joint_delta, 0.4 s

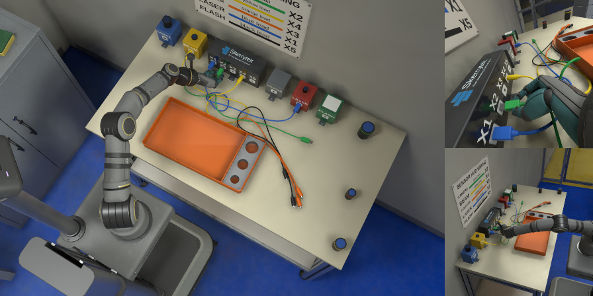R joints -33 61 -31 68 141 -40 2, 694 17 43, 86 -7 -51, -24 -93 -27, 1, tips 6 30 103, 15 50 106, 5 38 53. Torso joints 532. Base. Camera -27 -471 1619, 28 20 -94, 50 -87 -3

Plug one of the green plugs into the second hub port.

R522522515444508480478499t511534482i506466479m500499501
